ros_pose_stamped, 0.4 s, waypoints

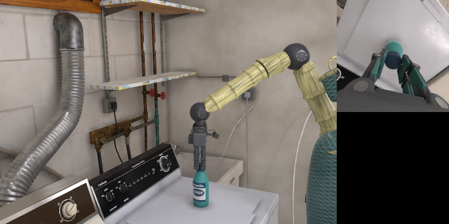R 627 132 196, 1 0 -100, -37 93 0, 38. Camera 32 1423 708, 49 -85 -19, -87 -50 -3
pose: {position: {x: 0.6269, y: 0.1318, z: 0.1962}, orientation: {x: -0.190, y: 0.982, z: -0.001, w: 0.006}}
gripper: {position: 0.0375}

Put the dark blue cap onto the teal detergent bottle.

pose: {position: {x: 0.6259, y: 0.1306, z: 0.1879}, orientation: {x: 0.132, y: 0.991, z: -0.001, w: -0.003}}
gripper: {position: 0.0279}
